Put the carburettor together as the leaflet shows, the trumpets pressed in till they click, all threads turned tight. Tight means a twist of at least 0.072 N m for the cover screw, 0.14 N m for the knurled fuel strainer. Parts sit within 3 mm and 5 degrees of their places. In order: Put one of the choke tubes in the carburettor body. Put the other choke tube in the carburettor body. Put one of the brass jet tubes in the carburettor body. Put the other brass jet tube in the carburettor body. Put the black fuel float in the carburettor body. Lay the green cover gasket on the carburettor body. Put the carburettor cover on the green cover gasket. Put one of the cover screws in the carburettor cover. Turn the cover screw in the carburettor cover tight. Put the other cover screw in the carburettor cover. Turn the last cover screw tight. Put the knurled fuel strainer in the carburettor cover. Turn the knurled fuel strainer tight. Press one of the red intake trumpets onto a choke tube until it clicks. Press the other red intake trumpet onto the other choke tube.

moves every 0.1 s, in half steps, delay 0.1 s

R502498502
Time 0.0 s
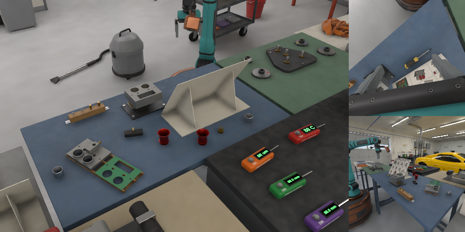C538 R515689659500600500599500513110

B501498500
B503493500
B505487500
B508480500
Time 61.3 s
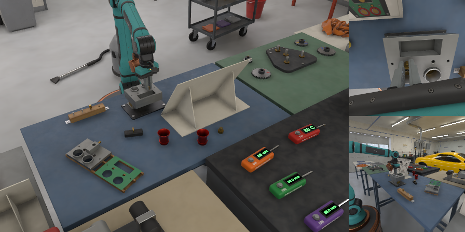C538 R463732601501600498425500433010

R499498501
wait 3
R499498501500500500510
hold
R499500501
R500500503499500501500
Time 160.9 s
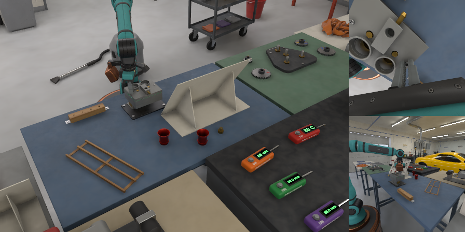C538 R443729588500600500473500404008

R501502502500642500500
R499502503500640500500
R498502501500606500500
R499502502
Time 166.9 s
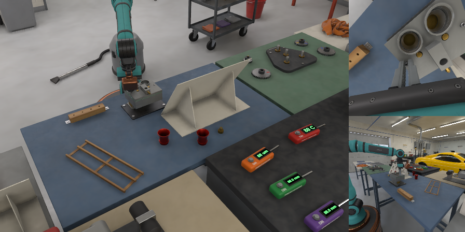C538 R443729588501600500600499492008

R498498502500636500500
R499498502500636500500
R499498503500636500500
R500498503501636502500
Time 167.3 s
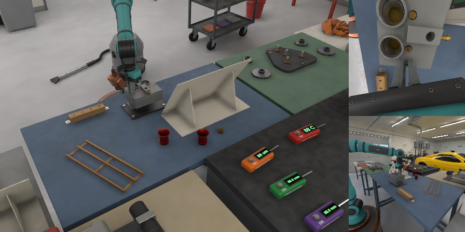C538 R443729588500600499564499423008

R500498503502636501500
R499498502500638500500
R499498502500638500500
R500498502500638500500
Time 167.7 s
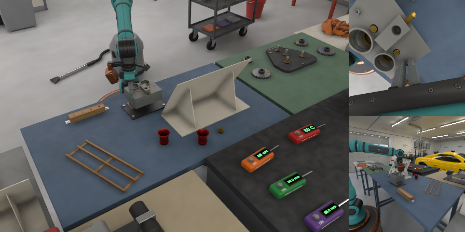C538 R443729588500600499489499401008

R500498502500636500500
R499498503500636500500
R499498503500634500500
R498498501500600500500
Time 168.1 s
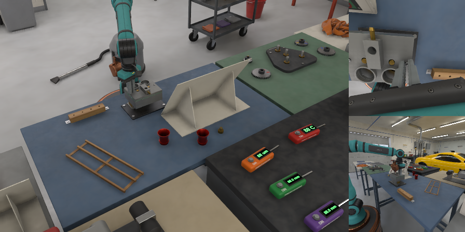C538 R443729588499600500421499439008

R499498502500558500500
hold
hold
hold
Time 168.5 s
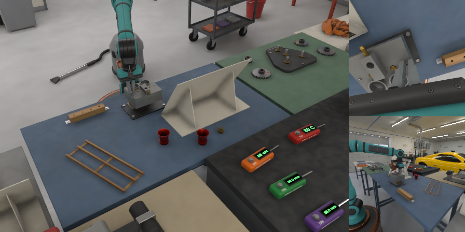C538 R443729588500600500408500461008

hold
R499498502500456500510
R499498502500410500509
R499498502500376500500
R500498503500366500500
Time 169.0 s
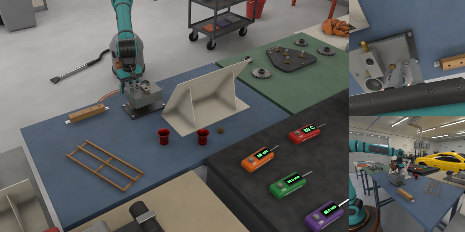C538 R443729588500600500424500435017

R500496503500364500500
R501496502500362500500
R501498502500362500500
R500498502500364500500
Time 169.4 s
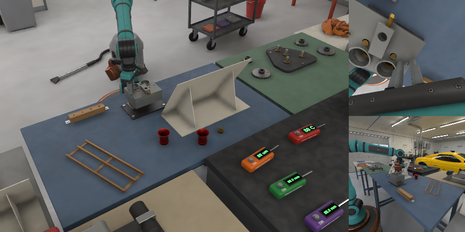C538 R443729588500600500493500400017

R500498502500364500500
R500498502500364500500
R499498502498362499500
R499498502498362499500
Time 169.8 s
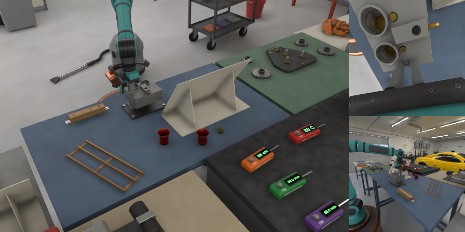C538 R443729588500600500567500426017

R500498503499364499500
R499498503500364500500
R501498502500364500500
R500498502500362500500
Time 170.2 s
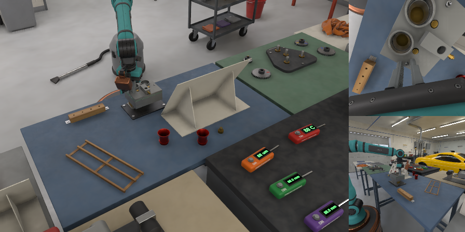C538 R443729588500600500600500497017

R500498502500362500500
R499498502500364500500
R499498502500364500500
R499498502501364498500
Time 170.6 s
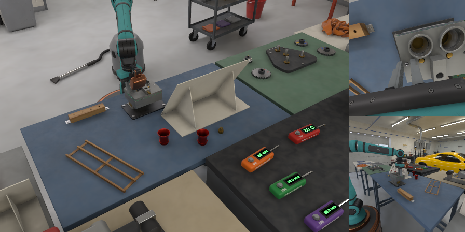C538 R443729588500600500572500570017

R498498501502362499500
R498498501500362500500
R501498502500364500500
R500496502500364500500
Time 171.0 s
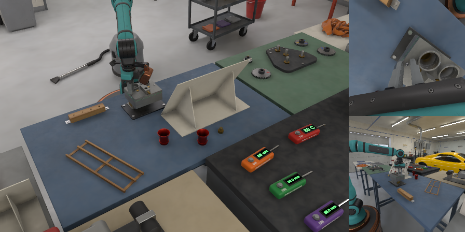C538 R443729588500600500499500600017

R500498502500364500500
R499498502500362500500
R499498502500362500500
R500498503500364500500
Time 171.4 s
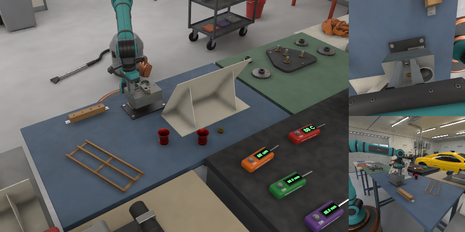C538 R443729588500600500428500569017

R500498503500384500500
R501498502501426502500
R501498502501486502483
R500498500500552500500
